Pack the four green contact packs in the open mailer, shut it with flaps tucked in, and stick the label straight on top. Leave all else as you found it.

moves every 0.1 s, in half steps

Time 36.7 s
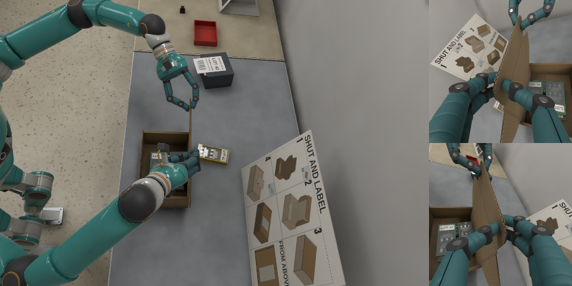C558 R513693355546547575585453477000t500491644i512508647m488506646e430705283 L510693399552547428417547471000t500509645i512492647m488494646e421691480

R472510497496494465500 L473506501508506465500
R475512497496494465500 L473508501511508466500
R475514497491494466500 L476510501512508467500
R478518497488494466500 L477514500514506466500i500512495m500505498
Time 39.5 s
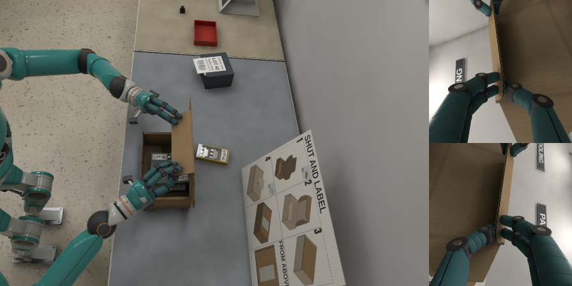C558 R505713356575485564468406516000t500490645i512507646m488506646e414745266 L502712398580484441532593518000t500508645i512492646m488491647e414752486

R493488495503498530500t500499500i500501500m500501500 L498502507495500532500t500502500i500499500m500499500
R491486495503498536500t500498500i500503500m500502500 L496500508494500538500t500503499i500498499m500499499
R489486496502496539500t500497499i500504499m500504499 L495498507494500538500t500505500i500498499m500498499
R488488494502496539500t500494499i500508500m500509500 L493498508494502538500t500508500i500495499m500496498
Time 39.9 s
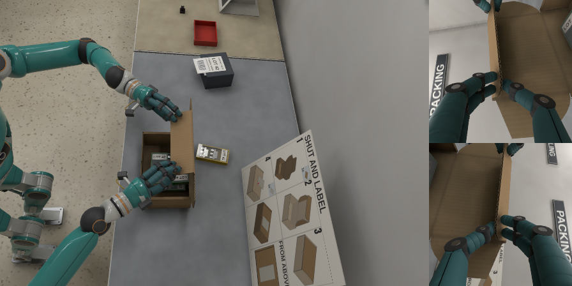C558 R504711354576502565492401513005t500487646i512509646m488509647e414729262 L501711399581501441509599513007t500510645i512487647m488485648e415742490

R488488491504496538500t500486499i500513501m500514500 L491496507491502537500t500513501i500488499m500490498
R487488490504496535500t500489500i500512501 L487492510491502537500i500488499m500491498
R486488488504496535500t500494500 L486488511490504536500i500490499m500493498
R485488487506496536500i500504500e491452495 L486486514490504536500t500503500i500494499
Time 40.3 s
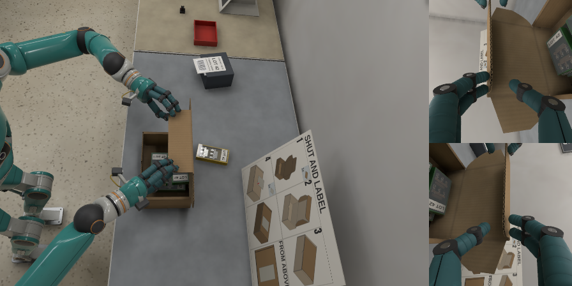C558 R501708352572519567518402508029t500475645i512521647m488521647e411715259 L498709401577519439482598507032t500522646i512474646m488473646e416732493

R485486487507496535500 L484484515489504534500i500498500m500500499
R485484484507496535500m500501500 L484484515489504534500t500501500i500503501m500502500
R484484482508496537500 L484482515489502534500i500505501m500503501
R485480481510498535500 L485480517488502533500m500504501
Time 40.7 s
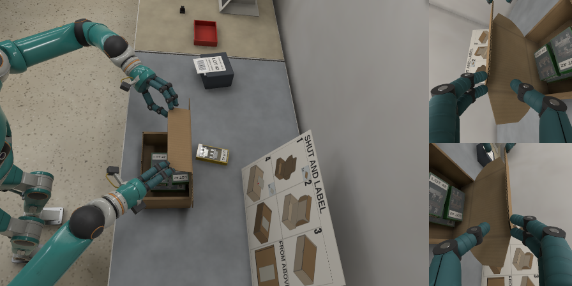C558 R498705349565531570540408504030t500475645i512523647m488523647e410709259 L495707404570531436460592501034t500524646i512472647m488473646e416725494

R490482480509498534500 L486480518486502534500i500505500
R491480479509500534500 L488480520486500534500i500503500
R494484479509502534500 L493482521488498533500i500501500
R502488480509504534500 L499486521488496533500
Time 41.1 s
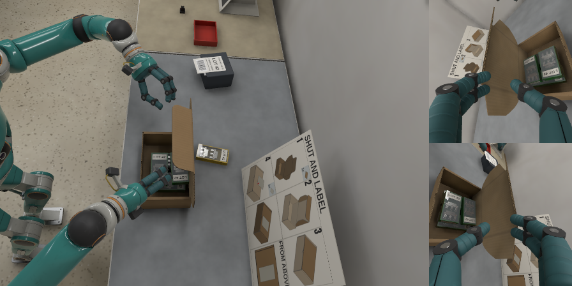C558 R496701344554542573564423496031t500475645i512523647m488523647e411707260 L492702409559542431436576491030t500524646i512477647m488477646e416720495

R511492481507506535500 L506492521490492533500
R519498482504510535500 L516498520493490533500
R524502481502512534500 L523502520493490533500
R526506482500512533500 L526504520495488532500
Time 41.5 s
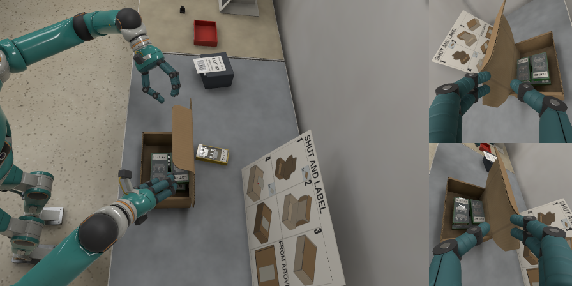C558 R499700340547551572581443488031t500475645i512523647m488523647e416705264 L495701414552552432420557482030t500524646i512477647m488477646e418716492

R529506482502514532500 L526506520496486534500
R529506482500514533500 L526506520496486534500
R529504482502512534500 L527506522495488532500
R529504482502512534500 L527508522495488532500
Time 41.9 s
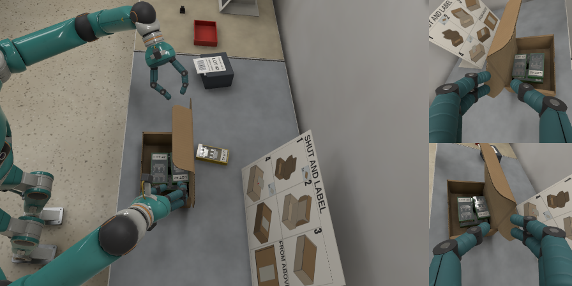C558 R505702335539561569591465479031t500475645i512523647m488523647e422702271 L500703418544561434410534472030t500524646i512477647m488477646e422712486

R529504482500514533500 L527508522496486534500
R529504482502514532500 L526506520496486534500
R530506484502514532500 L526504520495488532500
R530506484501512530500 L526506520495488529500
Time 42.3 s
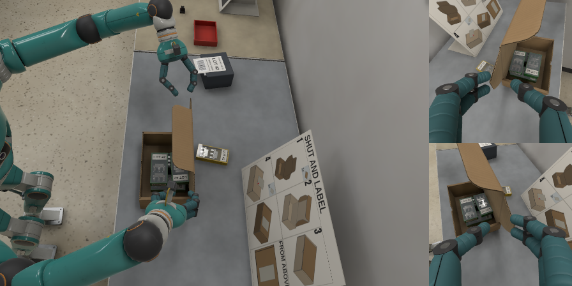C558 R510703332531567567595486471031t500475645i512523647m488523647e429698283 L505704422535568436408513464030t500524646i512477647m488477646e427706478

R523504487500510526500 L521506517497490522500
L511502507500494513500
hold
L500500500
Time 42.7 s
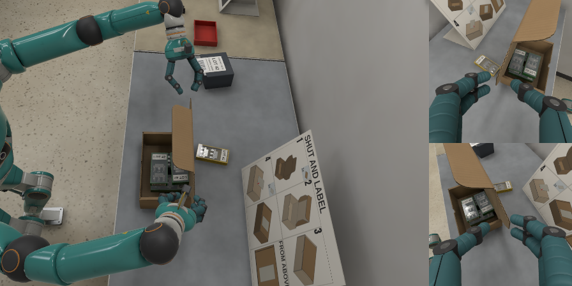C558 R514704330524571566594500466031t500475645i512523647m488523647e432694291 L509705425528571436409499458030t500524646i512477647m488477646e429702472

hold
R506508508500498500500 L502506493499498498500
R516522520500496500500 L504516476498496497500
R522532531500496500500t500505500i500495500m500495500 L507526467499496496500t500495500i500506500m500504500
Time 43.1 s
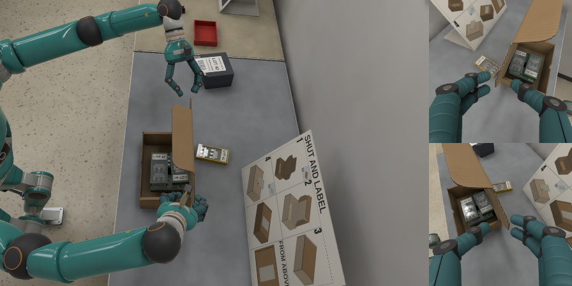C558 R515706331523571567594500467031t500475645i512523647m488523647e433695294 L509707423530571436410500457030t500524646i512477647m488477646e429704473

R520534532500496500500 L510530467
R515532532i500495500m500495500 L511526471500498500500t500495500m500505500
R511530530t500505500i500495500m500495500 L513526475t500495500i500506500m500505500
R507524522i500495500m500495500 L510522480t500495500i500506500m500505500
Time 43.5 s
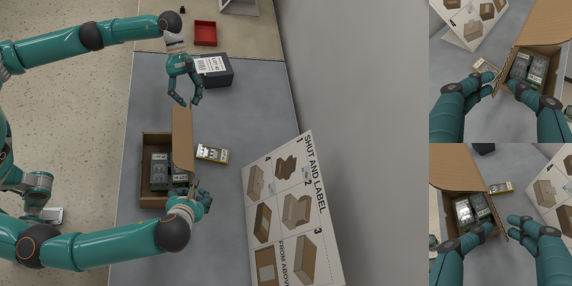C558 R519713338522571567595500469020t500481645i512517647m488518647e436698299 L512713416532571437410500456019t500518646i512483647m488482646e430708471

R504512512t500504500i500495500m500495500 L505512491t500495500i500506500m500505500
Rt500504500i500495500m500495500 Lt500495500i500506500m500505500
R500500500t500504500i500495500m500495500 Lt500495500i500506500m500505500
Rt500504500i500495500m500495500 Lt500495500i500506500m500505500
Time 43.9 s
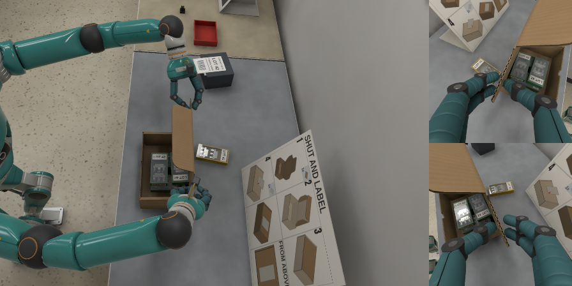C558 R519715340522571567595500468009t500486645i512511647m488512647e436699299 L512714415532571437410500455006t500512646i512491647m488487647e431708471

Rt500504500i500495500m500495500 Lt500495500i500505500m500505500
Rt500504500i500495500m500494500 Lt500499499i500501499m500501499
Rt500501499i500499499m500498499 Lt500495497i500503498m500504498
Rt500506497i500497498m500494497 Lt500491495i500507496m500508496
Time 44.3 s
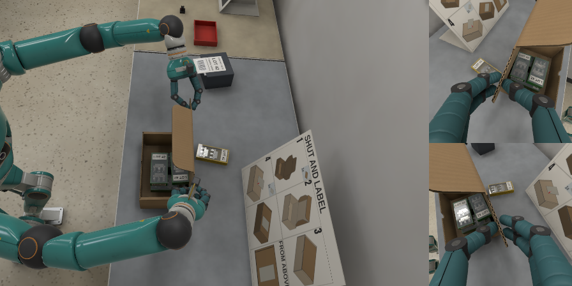C558 R519715340522571567595500468003t500488646i512507647m488509648e436699299 L512714415532570437410500456002t500510646i512494647m488488647e431708471

Rt500510495i500494496m500491495 Lt500487494i500509496m500511496
Rt500512495i500493497m500490495 Lt500489495
Rm500489495 Lt500489495
Lm500509496
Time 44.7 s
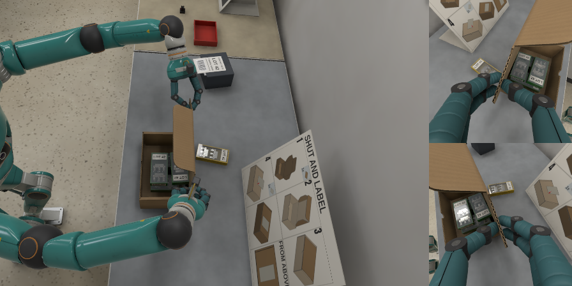C558 R519715340522571567595500469000t500490645i512504645m488509647e436699299 L512714415532570437410500456000t500508645i512495646m488490646e431709471

Ri500494498
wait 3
R493498498502512499500 L492498496499490498500
R484498500504522499500 L483498495496480498500
R477500500506526498500 L478498492496474498500
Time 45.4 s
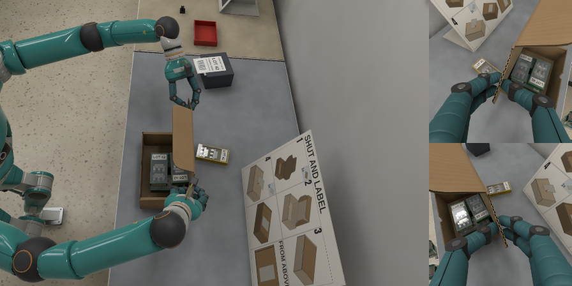C558 R518715340528570566592500461000t500490645i512504645m488509647e434702290 L511714414537569438414500449000t500508645i512495646m488489646e429711475

R474500505508530497500e459512418 L475500491495470497500
R472502509508532497500 L475502487493468495500
R471504512508532497500 L475502484493468495500
R474504515506530495500 L478504482493470495500
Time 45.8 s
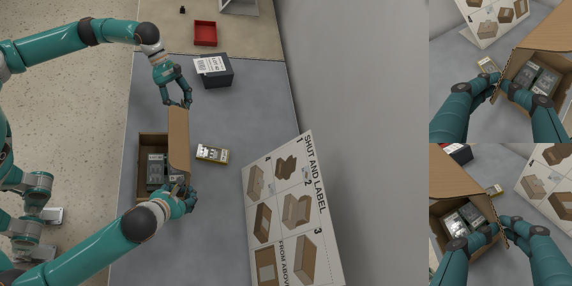C558 R513715340545566560580500440000t500491644i512504645m488509647e425703275 L506715413553566447428501430000t500507644i512495646m488488646e424713484

R475506517506530495500 L478504479493470495500t500491496i500509496m500512495
R475508520506532495500t500508496i500492496m500488495 L479506476493470495500
R476510521508532494500 L479508473494470492500t500493497i500511495
R477512526508530494500 L479510470494470492500
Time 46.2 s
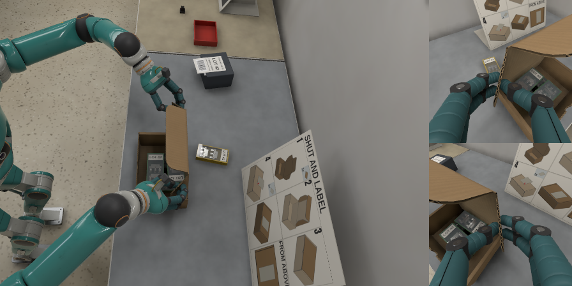C558 R508715343561561551564500423000t500492644i512506646m488507646e418702268 L501715410567561458446501416000t500506644i512493647m488490645e421714487

R478514527505530493500i500489495m500492497 L481512466495470494500m500509497
R477518529504528492500 L480518465495474491500
R474524528507522489500 L476524466496480488500t500491496m500506498
R472530522509512488500i500489495m500495498 L475532474496488488500
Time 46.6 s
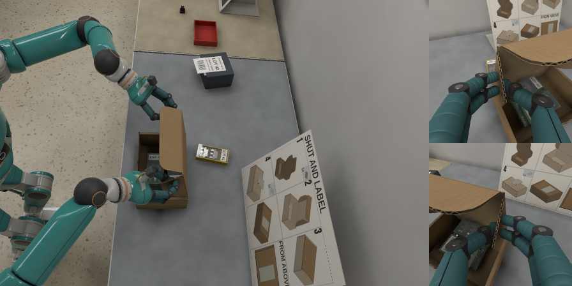C558 R502717347575554539547500412000t500491644i512509646m488505645e416701266 L496717405579553470465500406000t500508645i512491647m488493645e423715486

R471538515509502488500 L474538483496498488500i500513495m500503499
R473544508506494488500 L475544491496508488500
R477548506506488488500 L478548494495512487500
R481548505507486487500 L482550496495514487500
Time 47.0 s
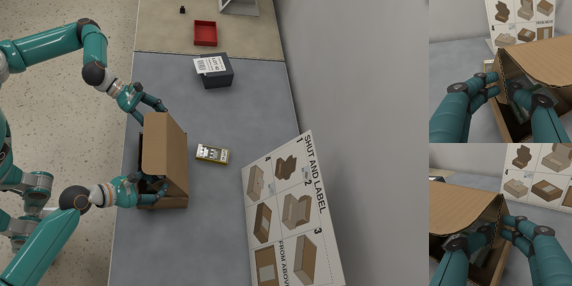C558 R495724348579543543547500412000t500491644i512510646m488506646e411705260 L490723404584542467464500407000t500508645i512490647m488492645e419722491

R484546502510486484500e472522474 L483548495493516485500
R483544501510486484500 L483548495493516485500
R487548500509484485500 L486550498493514485500
R494540502507488489500t500505498i500493498m500497499 L492542499494512489500t500494497i500508497m500502499
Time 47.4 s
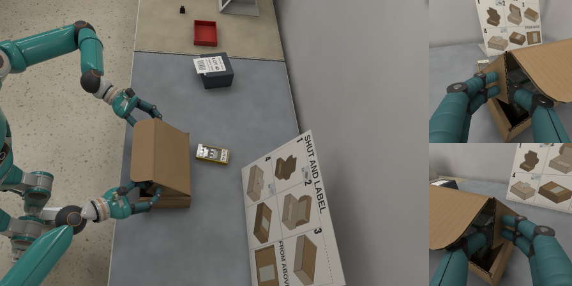C558 R491732347579530553555500417001t500490645i512510645m488507646e404711254 L486732404585529457455500411002t500509646i512489647m488492645e411732497

R500522503503494495500t500501500i500500501m500499500 Lt500499500i500501500m500499500
R504510505t500499500i500502501m500501500 L503512498t500501500i500499500m500498500
Rt500498499i500503500m500502500 Lt500502499i500498500m500497500
Rt500497499i500504499m500504499 Lt500503499i500497500m500497500
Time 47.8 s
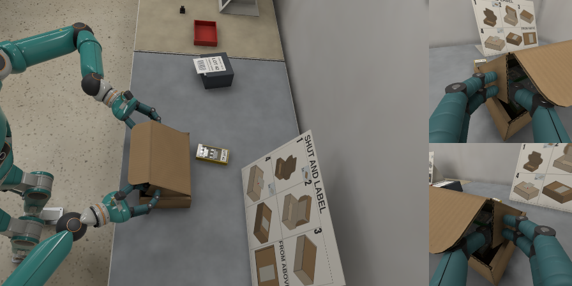C558 R490735347579527555557500418005t500489645i512512646m488509646e403713254 L485734404585527454453499412005t500510646i512487647m488490646e410734499

Lt500506499i500496499m500495500
Ri500502500 Lt500505500m500494501
Ri500501500m500501500 Li500498499
Lm500498501
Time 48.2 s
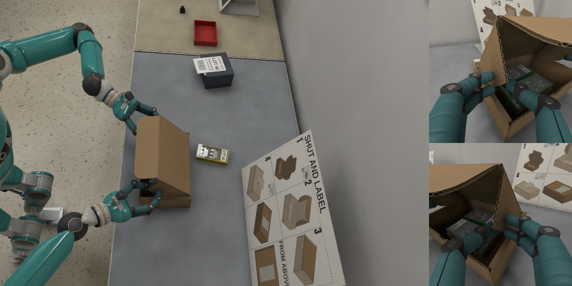C558 R491735348579527556558500418011t500486644i512515646m488513646e404713254 L485735403584527454452499412016t500516645i512483646m488484646e410734499

Li500501500
Lm500501500
Li500502500
Rm500499500
hold
L500500500
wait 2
R476500499498490504500t500490501i500509501m500512501 L476498499502508503500t500509500i500492500m500491500
R455502497495482507500t500481501i500518501m500524501 L453498499505516506500t500518500i500481500m500483500
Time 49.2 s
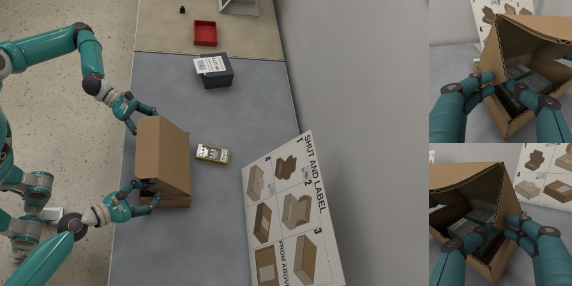C558 R489735347577529557560500420015t500484645i512517646m488514646e402712253 L484735403583529452450500413018t500518645i512482647m488483646e409733500

R457500491491480507500t500474501i500526501m500531500 L457496506508518507500t500524500i500470499m500476500
R474502483489482509500i500519500m500520500 L475496517506516508500i500479499
R486500478492484509500i500511500 L484496522506516508500i500490500
R491500476493486508500m500502500 L490496523506514508500i500499500
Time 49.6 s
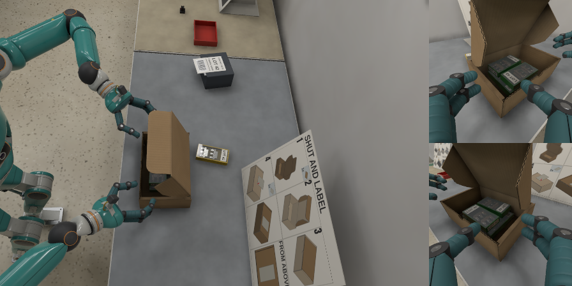C558 R482735344567536565570500428064t500460646i512540647m488541647e395703251 L476734406575535444440501420065t500541645i512457646m488461647e402724506

R497498477493488508500i500501500 L496496524506512508500i500502500
R504496479494490505500 L501496524505510506500i500502500
R505498481494490505500 L504498525505508506500
R506498478495490507500 L506498523505508506500e483464508
